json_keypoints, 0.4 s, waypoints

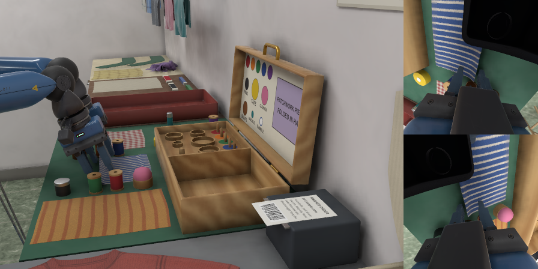R 397 -73 781, 32 0 -95, 95 0 32, 35. L 396 54 781, 32 0 -95, -95 0 -32, 35. Base. Camera 453 -1056 1177, 17 94 -31, 98 -19 -3
{"right": {"points": [358.3, -73.2, 895.0, 371.2, -73.1, 772.6, 423.2, -73.0, 790.4]}, "left": {"points": [357.6, 54.6, 894.9, 370.4, 54.3, 772.4, 422.4, 54.3, 790.2]}, "base": [0.0, 0.0, 0.000]}

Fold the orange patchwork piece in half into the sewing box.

{"right": {"points": [385.3, -78.7, 953.2, 366.5, -78.7, 830.8, 427.9, -78.7, 836.9]}, "left": {"points": [384.3, 48.3, 953.0, 365.4, 47.9, 830.6, 426.7, 48.1, 836.7]}, "base": [-0.1, 0.2, 0.000]}
